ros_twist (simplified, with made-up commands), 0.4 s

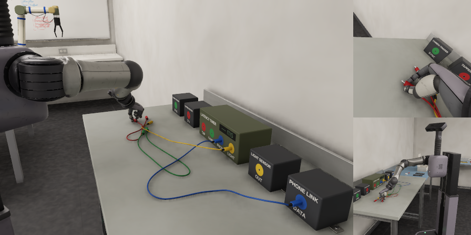R 602 120 833, 6 30 -95, 98 -20 0, 1, tips 11 31 104, 13 51 106, 5 37 56, -8 34 50. Base. Camera -256 -842 1292, 73 60 -33, 63 -78 -1

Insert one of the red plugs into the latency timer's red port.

twist: {linear: {x: 0.000, y: 0.000, z: 0.000}, angular: {x: 0.00, y: 0.00, z: 0.00}}
gripper: {position: 0.008}
thumb: {thumb_x: -0.001, thumb_y: -0.017, thumb_z: 0.002}
index: {index_x: -0.003, index_y: 0.017, index_z: 0.002}
middle: {middle_x: 0.000, middle_y: 0.000, middle_z: 0.000}
ring: {ring_x: 0.000, ring_y: 0.000, ring_z: 0.000}
cmd_vel: {linear: {x: 0.000, y: 0.000}, angular: {z: 0.000}}
